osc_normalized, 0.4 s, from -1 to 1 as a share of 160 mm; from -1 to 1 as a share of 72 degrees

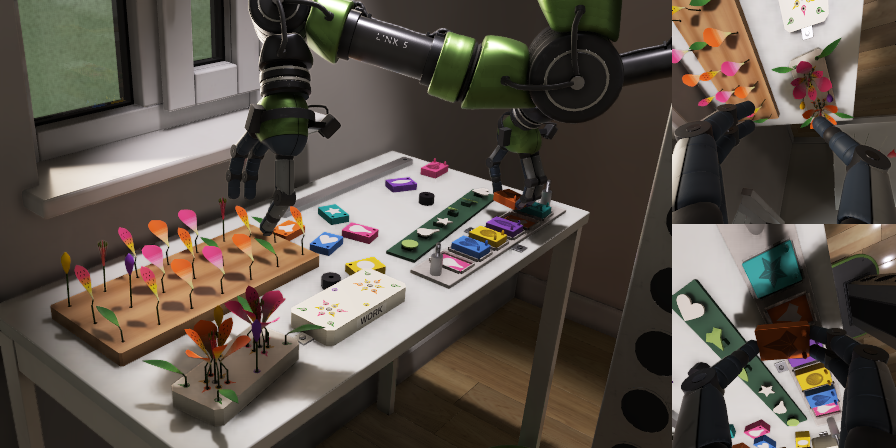R 274 -198 66, -2 0 -100, -96 28 2, 52, tips 0 -35 145, 12 34 146, -12 34 146. L 316 421 222, 24 14 -96, -92 35 -18, 64, tips 0 41 146, 12 -40 147, -12 -40 147. Base. Camera -318 1021 608, 58 -69 -43, -76 -65 4

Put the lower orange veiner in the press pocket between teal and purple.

[-0.062, -0.038, -0.061, -0.003, -0.003, 0.127, 0.41, 0.000, 0.000, 0.000, 0.000, 0.000, 0.000, 0.000, 0.000, 0.000, 0.000, 0.002, -0.001, 0.000, 0.000, 0.000, -0.02, 0.000, 0.000, 0.000, 0.000, 0.000, 0.000, 0.000, 0.000, 0.000, 0.000, 0.000, 0.000]
